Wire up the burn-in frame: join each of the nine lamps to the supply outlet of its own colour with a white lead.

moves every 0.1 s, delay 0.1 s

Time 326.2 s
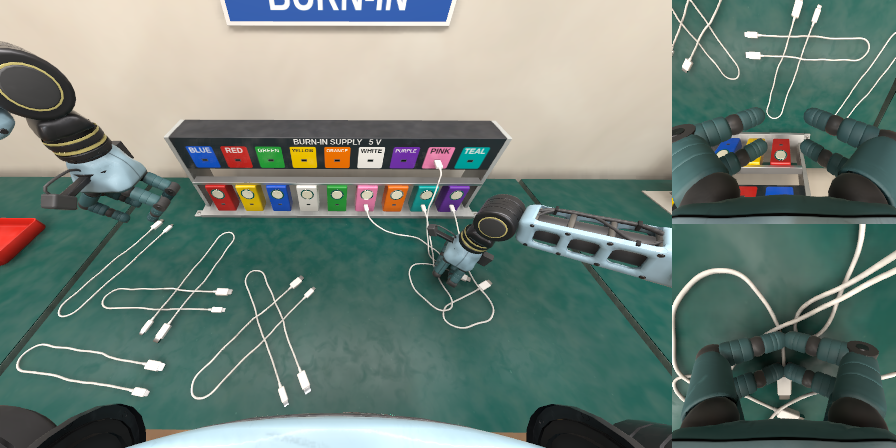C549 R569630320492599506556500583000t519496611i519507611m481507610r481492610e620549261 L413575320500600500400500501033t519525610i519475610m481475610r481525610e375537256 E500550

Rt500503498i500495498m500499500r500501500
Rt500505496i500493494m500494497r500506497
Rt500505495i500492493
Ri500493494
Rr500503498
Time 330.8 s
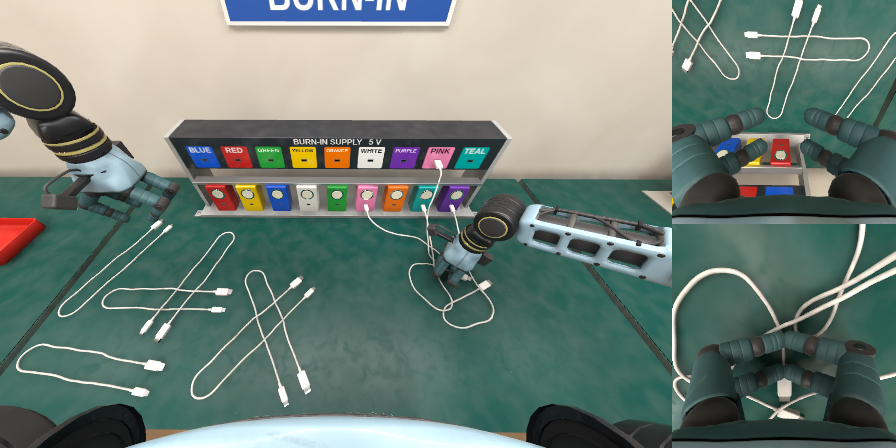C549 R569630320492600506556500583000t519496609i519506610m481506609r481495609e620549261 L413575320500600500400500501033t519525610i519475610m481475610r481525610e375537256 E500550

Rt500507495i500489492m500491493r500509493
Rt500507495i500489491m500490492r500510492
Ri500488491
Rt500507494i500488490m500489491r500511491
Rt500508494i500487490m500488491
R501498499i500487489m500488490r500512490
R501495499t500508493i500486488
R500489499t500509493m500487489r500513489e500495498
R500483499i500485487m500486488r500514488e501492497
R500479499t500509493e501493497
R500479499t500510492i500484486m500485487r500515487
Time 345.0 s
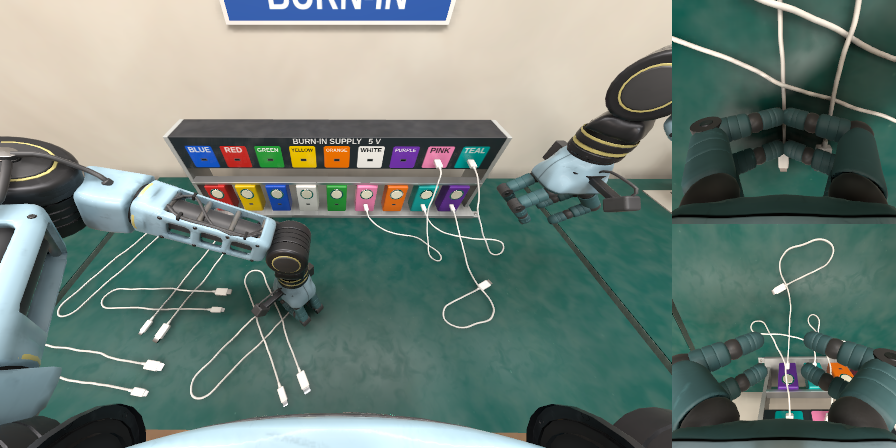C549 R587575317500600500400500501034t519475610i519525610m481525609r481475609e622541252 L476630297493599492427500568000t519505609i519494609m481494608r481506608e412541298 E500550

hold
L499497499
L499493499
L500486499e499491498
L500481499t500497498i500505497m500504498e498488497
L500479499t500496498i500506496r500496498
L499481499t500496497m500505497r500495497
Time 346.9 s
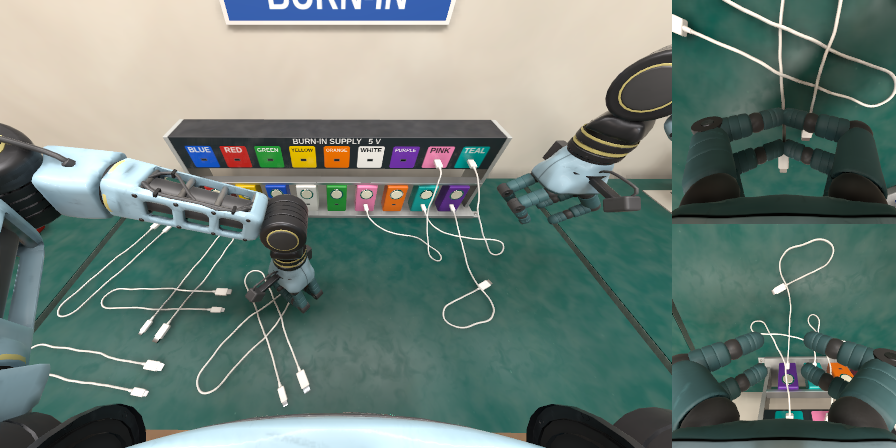C549 R587575317500600500400500501034t519475610i519525610m481525609r481475609e622541252 L476616301493599491423500563000t519505608i519494609m481494608r481506608e409535296 E500550

R499500499 L502486561500469500500t500492493e511498505
L502491567500466500500i500514488m500513489r500487489e516502508
L502495570500466500500t500491493e520505510
L501500572501468500500i500514487m500514488r500486488
L501505571501471500500t500491492i500515486m500514487
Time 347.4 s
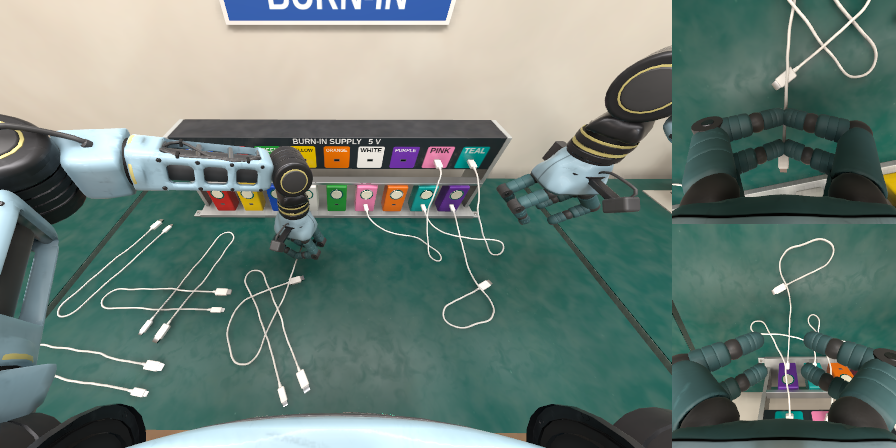C549 R587576317500600500400500501034t519475610i519525610m481525609r481475609e623541252 L478612325497599488404500527000t519504608i519495609m481494608r481506608e413535298 E500550

L501512564501478500500t500490492r500486487
L500517553501486500500i500516486m500515486r500485486
L500518539t500490491i500516485m500515485
L499515526502497500500t500489491m500516485r500484485
L499511516i500517484m500516484r500484484
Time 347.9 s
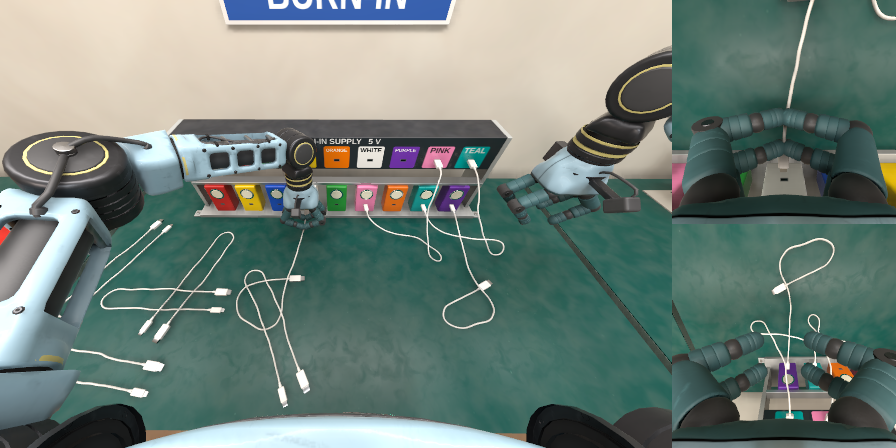C549 R587576316500600500400500501034t519475610i519525610m481525609r481475609e622541251 L479617347500599487400500503000t519504608i519495608m481494609r481506609e424542302 E500550

Lt500489491m500517484r500483484
L499503504t500489490i500518483m500517483r500483483
L500501501t500488489i500518482
Lm500518482r500482482
L499500499500500500500i500519481m500518481r500482481
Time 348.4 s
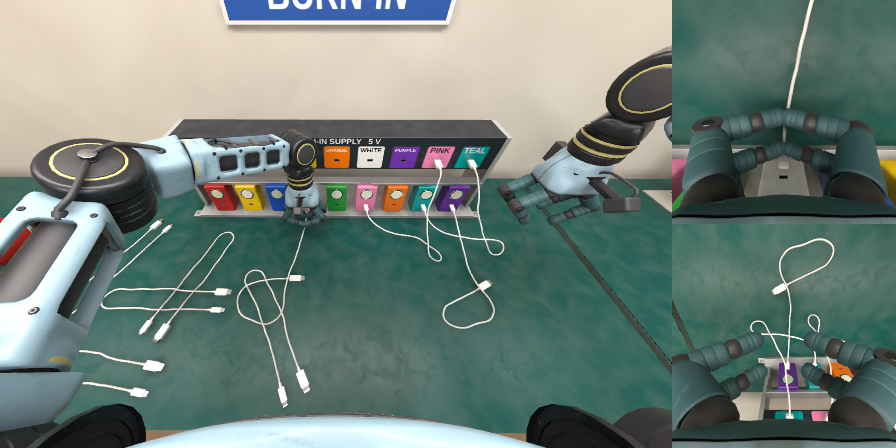C549 R587576317500600500400500501034t519475610i519525610m481525609r481475609e622541251 L479619350500599489400500502000t519504608i519495608m481494609r481506609e427544303 E500550

Lr500481481
Lt500487488i500519480m500519480r500481480
Li500520479m500519479r500481479
L499500500m500520479r500480479
L499500504t500486487i500520478m500520478r500480478
L499501506i500521477m500520477r500480477
L499501508
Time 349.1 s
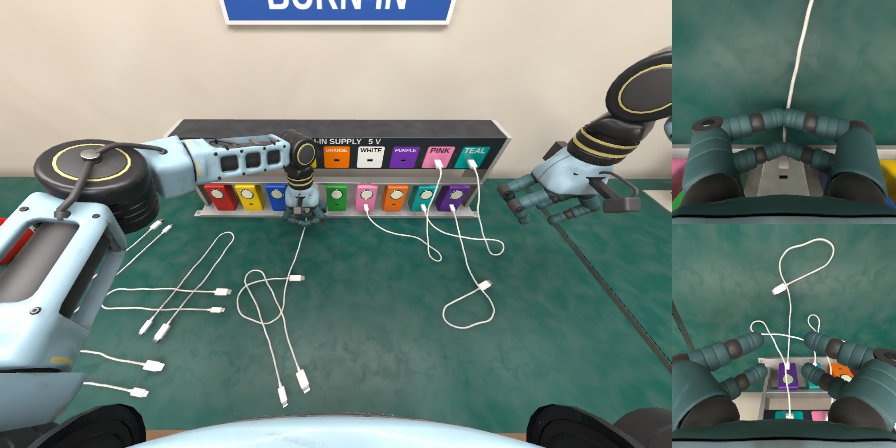C549 R587576317500600500400500501034t519475610i519525610m481525609r481475609e623541252 L479619351500599488400500502000t519504608i519495608m481494609r481506609e428545303 E500550

L498502507
L499502506
L499502504
L499502504
L499501504
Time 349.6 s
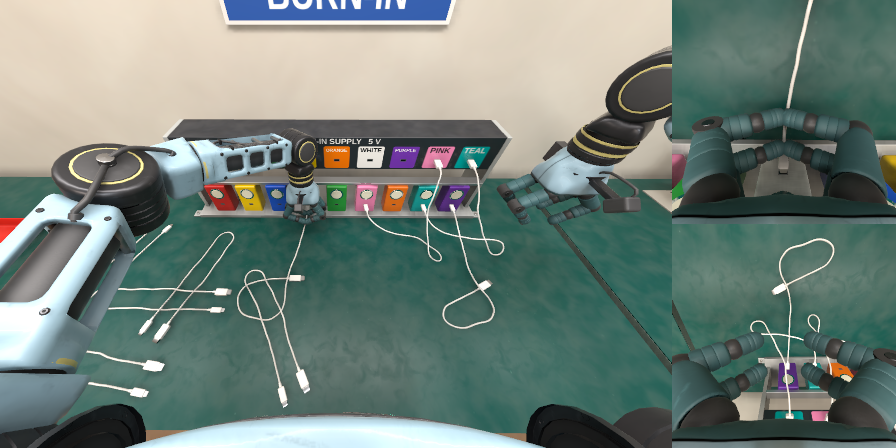C549 R587576317500600500400500501034t519475610i519525610m481525609r481475609e622541252 L479620354500599488400500502000t519504608i519495608m481495609r481506608e430546304 E500550

L499500504
L499499505
L499499506e507499500
L499499507
L499499508
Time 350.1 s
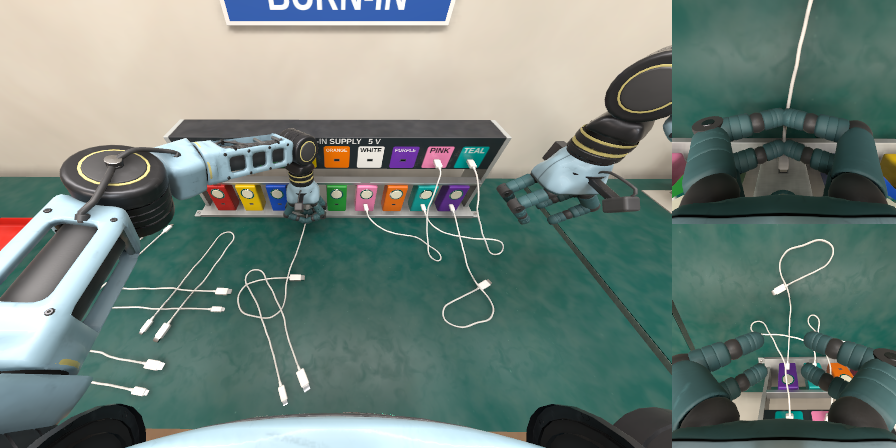C549 R587575317500600500400500501034t519475610i519525610m481525609r481475609e622541253 L479620355500599488400500502000t519504608i519495608m481495609r481506609e432547305 E500550

hold
hold
hold
hold
L498499504
L498499502t500491490i500515483m500515483r500485483
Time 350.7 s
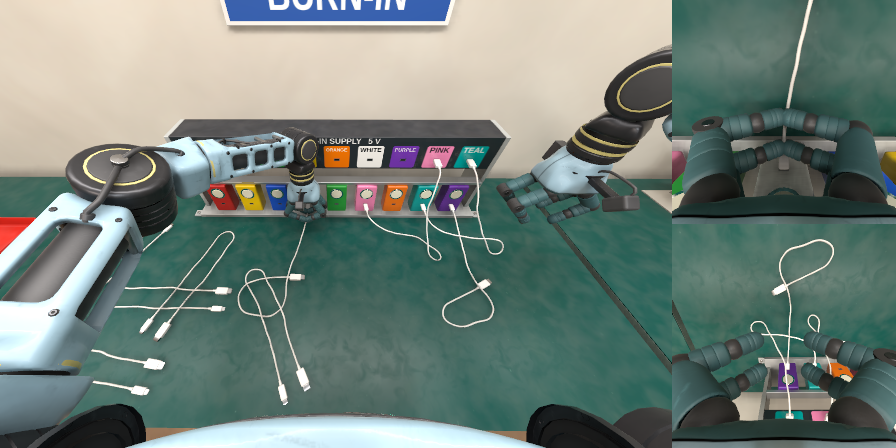C549 R587575317500600500400500501034t519475610i519525610m481525609r481475609e622541253 L479620356500599488400500503000t519504608i519495608m481495609r481506609e433547305 E500550

Lt500505498i500499495m500500495r500500495
L498500501t500516501i500483500m500484500r500516500
Lt500520503i500480503m500480502r500520502
L499499498i500483503m500478503r500522503
L499497491500500500500m500487502r500511502
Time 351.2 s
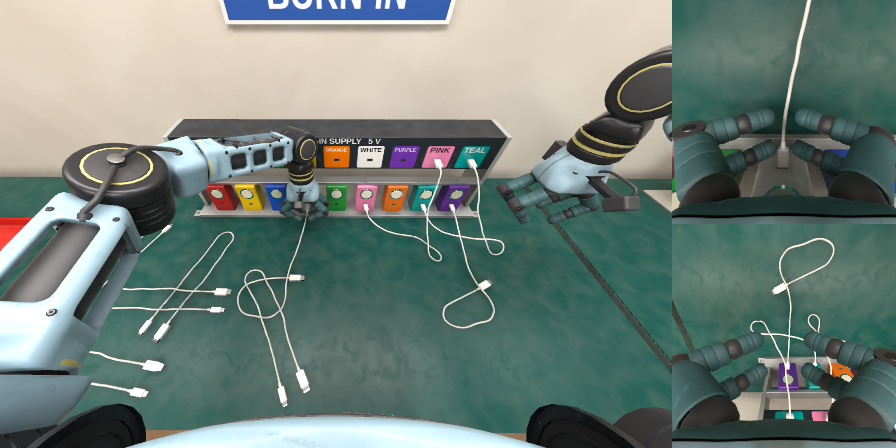C549 R587576317500600500400500501034t519475610i519525610m481525609r481475609e622541252 L479620356500599488400500502023t519520609i519481609m481481609r481519609e432546304 E500550

L499494483m500496500r500503500
L496491473501500500500
L491489465501501500500m500500501
L477487461501502500500m500500501e457480487
L460487461501504500500m500500501e448480481
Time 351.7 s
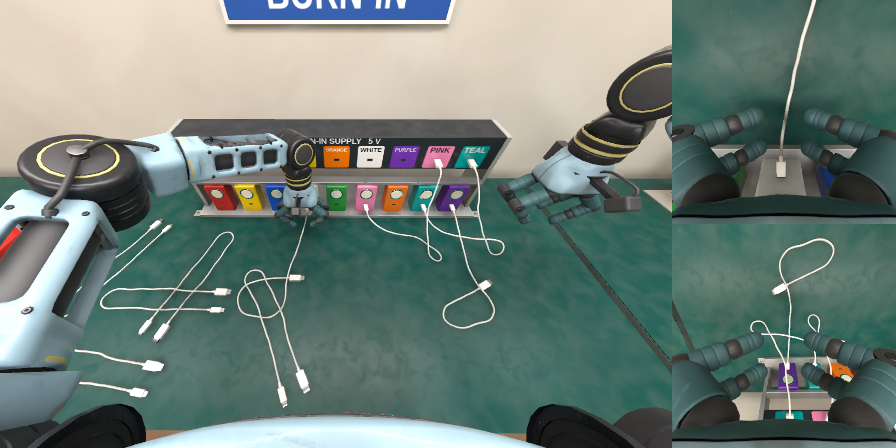C549 R587575316500600500400500501034t519475610i519525610m481525609r481475609e622541251 L476617347499600490400500503034t519525610i519475609m481475610r481525609e422541302 E500550

L444489469500505500500m500500499e444486476
L435493480500507499500m500500499e446491473
R499499499 L429496490500507500500
L427498496500508500500
L426499499500508500500
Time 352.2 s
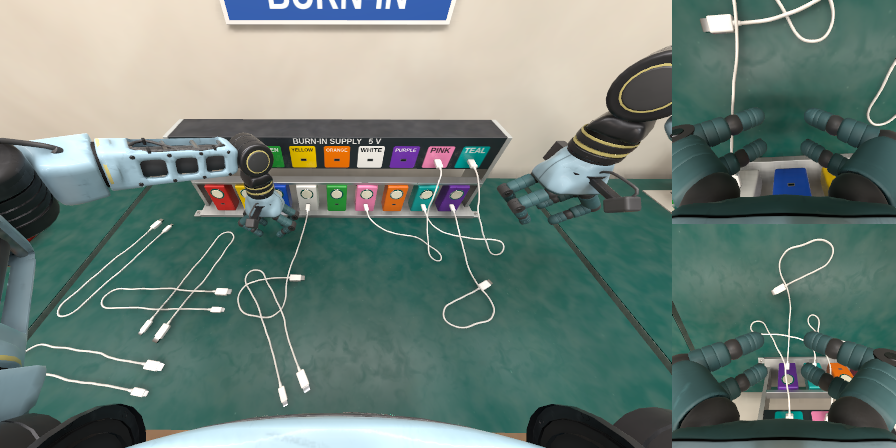C549 R587575317500600500400500501034t519475610i519525610m481525609r481475609e623541252 L453614340499600492401500511034t519525610i519475609m481475609r481525609e401538292 E500550

L425499501500508500500e464503471
L425499501500507500500
L425499501500507501500
L426500501501507501500
L426499501501508501500
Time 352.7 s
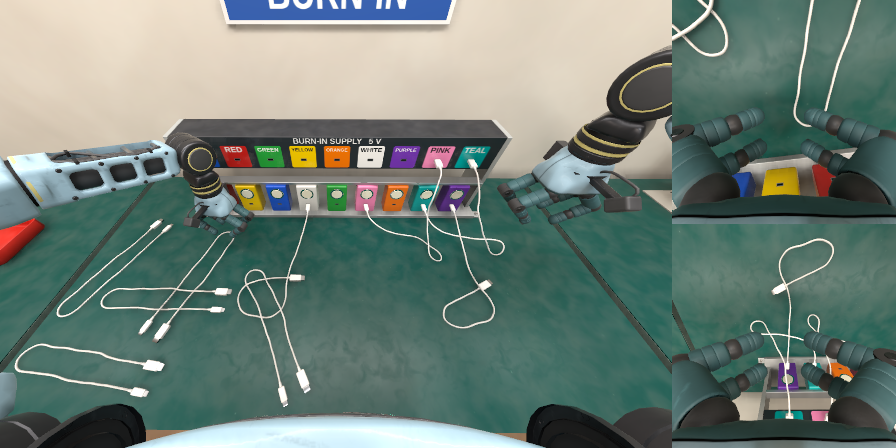C549 R587575317500600500400500501034t519475610i519525610m481525609r481475609e623541252 L427614341499600492402501520034t519525610i519475609m481475609r481525609e390539283 E500550

L426499501501508501500e482505478
L426499501501508500500e485504480
L426499502501507500500e488505483
L426500501501507500500e491505487
L427501502501507501500
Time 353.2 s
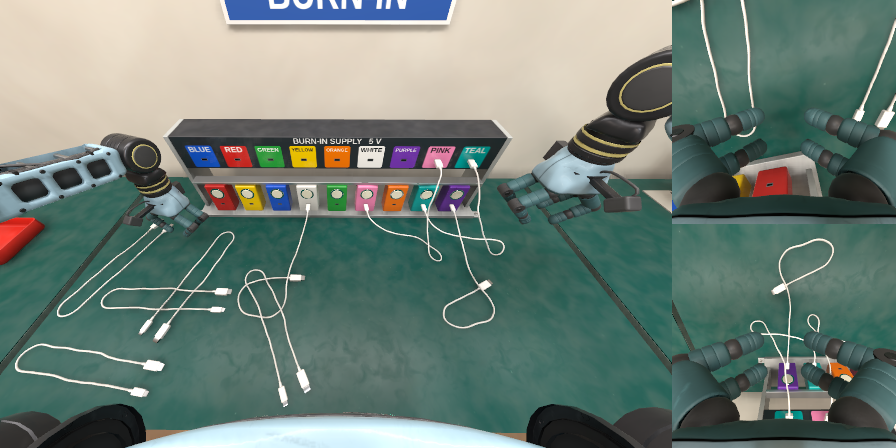C549 R587575317500600500400500501034t519475610i519525610m481525609r481475609e623541252 L399614342499600494405501530034t519525610i519475609m481475609r481525609e382542274 E500550

L428502503501507501500
L437504504501507501500
L448507506501506501500
L466510507501504501500
L482512508
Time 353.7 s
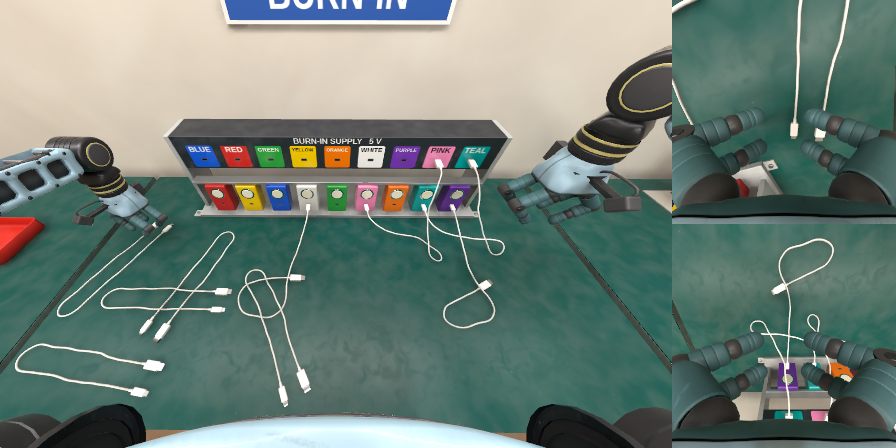C549 R587575317500600500400500501034t519475610i519525610m481525609r481475609e623541252 L373616345499600494408501539034t519525610i519475609m481475609r481525609e382545273 E500550

L494509507
L499506505
hold
hold
L500500499
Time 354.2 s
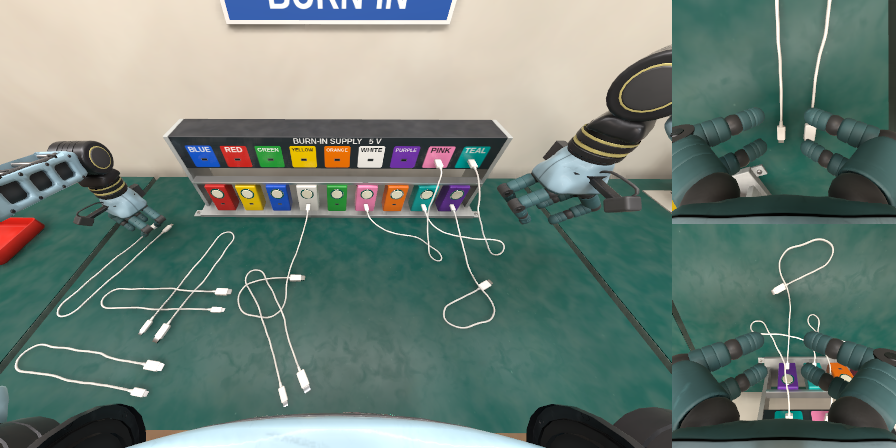C549 R587575317500600500400500501034t519475610i519525610m481525609r481475609e623541252 L371619347498600495408500540034t519525610i519475609m481475609r481525609e383546276 E500550

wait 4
L501499499
L502499499
hold
L501499499
hold
hold
L502508498499500501500t500491499i500505500m500505500r500495500
L503517496497500501500
